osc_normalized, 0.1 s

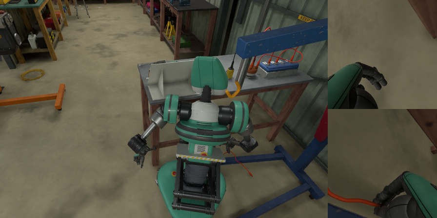R 452 -358 157, -22 -26 -94, 97 4 -24, 0, tips 15 40 126, 25 52 126, 7 51 126, -10 43 56, -22 42 51. L 151 438 211, -51 -1 -86, -70 -58 42, 46, tips 15 -16 124, 24 -78 126, 7 -77 126, -10 -40 66, -21 -39 59. Base. Camera -771 149 1679, 75 8 -66, 13 -99 3

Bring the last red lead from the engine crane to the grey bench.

[0.001, -0.003, 0.036, 0.000, 0.000, 0.000, 1.00, 0.000, 0.000, 0.000, 0.000, 0.000, 0.000, 0.000, 0.000, 0.000, 0.000, 0.000, 0.000, 0.000, 0.000, 0.000, 0.000, 0.000, 0.000, 0.000, 0.000, 0.000, 0.04, 0.000, 0.000, 0.000, 0.000, 0.000, 0.000, 0.000, 0.000, 0.000, 0.000, 0.000, 0.000, 0.000, 0.000, 0.000, 0.000, 0.000, 0.000]
